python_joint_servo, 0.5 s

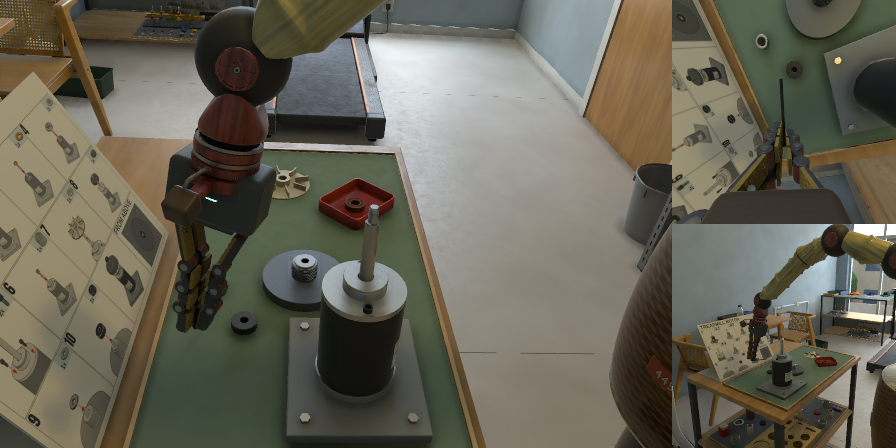R joints 12 36 25 69 8 38 103, 770 -135 122, 21 4 -98, -84 53 -16, 3. Torso joints 248. Base. Camera 790 340 568, -27 -77 -57, -95 29 6
arm.servo_j([0.214, 0.627, 0.435, 1.208, 0.142, 0.672, 1.805])
arm.gripper.move(0.003)
torso.move(0.248)
base.move(0.000, 0.000, 0.000)

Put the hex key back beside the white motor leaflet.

arm.servo_j([0.100, 0.779, 0.428, 1.089, -0.114, 0.596, 1.722])
arm.gripper.move(0.000)
